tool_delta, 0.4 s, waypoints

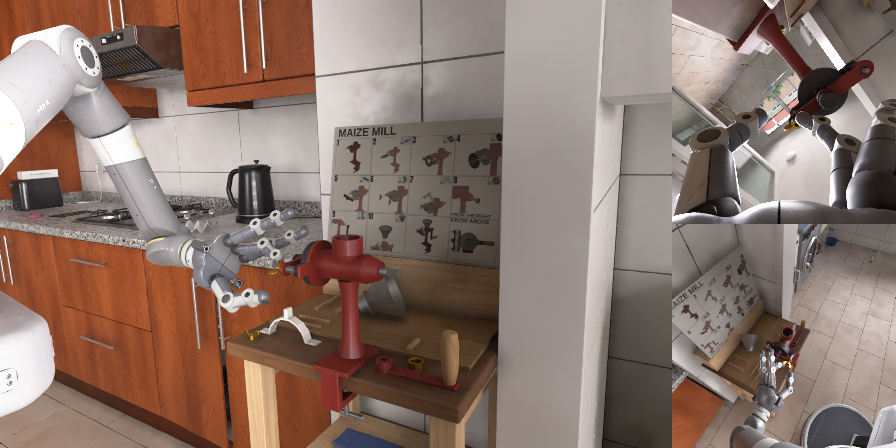R -132 243 823, 83 14 -55, 47 -71 53, 38, tips 0 -34 176, 30 122 159, 0 26 177, -30 125 157. Base. Camera 389, -1 18 98, 100 4 0

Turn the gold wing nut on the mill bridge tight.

R464495498500500500509t500500500i500504497m500508501r500500500 B500500500
